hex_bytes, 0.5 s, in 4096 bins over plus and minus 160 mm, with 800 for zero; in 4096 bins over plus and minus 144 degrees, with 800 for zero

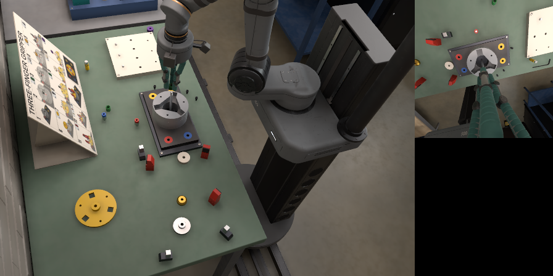R 3 945 838, -1 100 0, -76 -1 65, 15. Base. Camera 1138, 10 82 56, 99 -12 0

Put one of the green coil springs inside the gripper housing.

7D87F2855800800800F03800800800
